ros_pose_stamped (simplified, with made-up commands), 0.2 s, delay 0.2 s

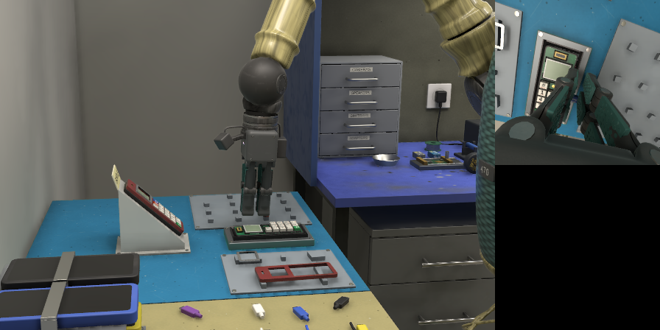R 605 -88 54, 5 -1 -100, 4 -100 1, 11. Camera 753 1124 440, -11 -96 -25, -99 11 0
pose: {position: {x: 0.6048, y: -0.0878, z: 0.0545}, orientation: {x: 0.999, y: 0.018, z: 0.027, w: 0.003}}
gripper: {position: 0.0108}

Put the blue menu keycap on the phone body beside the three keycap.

pose: {position: {x: 0.6053, y: -0.0673, z: 0.0492}, orientation: {x: 0.999, y: 0.018, z: 0.028, w: 0.000}}
gripper: {position: 0.0060}
